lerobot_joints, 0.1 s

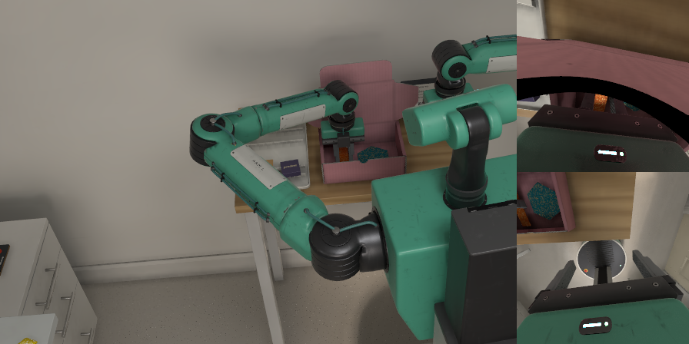R joints 107 34 -82 122 111 -97 91, 415 -88 183, 0 0 -100, 0 -100 0, 110. L joints 102 36 -106 106 96 -79 61, 557 143 22, 0 1 -100, -13 -99 -1, 25. Torso joints 477. Base. Camera -843 372 1347, 73 0 -69, -12 -98 -13
{"right_j1.pos": 107.1, "right_j2.pos": 33.6, "right_j3.pos": -81.9, "right_j4.pos": 122.3, "right_j5.pos": 111.5, "right_j6.pos": -96.9, "right_j7.pos": 91.0, "right_grip.pos": 100, "left_j1.pos": 101.9, "left_j2.pos": 36.2, "left_j3.pos": -105.9, "left_j4.pos": 106.1, "left_j5.pos": 96.5, "left_j6.pos": -79.4, "left_j7.pos": 60.7, "left_grip.pos": 23, "t1.pos": 477.5, "forward.pos": 0.0, "left.pos": 0.0, "turn_left.pos": 0.0}

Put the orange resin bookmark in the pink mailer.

{"right_j1.pos": 107.1, "right_j2.pos": 33.6, "right_j3.pos": -81.9, "right_j4.pos": 122.3, "right_j5.pos": 111.5, "right_j6.pos": -96.9, "right_j7.pos": 91.0, "right_grip.pos": 100, "left_j1.pos": 101.3, "left_j2.pos": 36.1, "left_j3.pos": -106.1, "left_j4.pos": 106.1, "left_j5.pos": 95.9, "left_j6.pos": -79.0, "left_j7.pos": 60.8, "left_grip.pos": 20, "t1.pos": 477.5, "forward.pos": 0.0, "left.pos": 0.0, "turn_left.pos": 0.0}
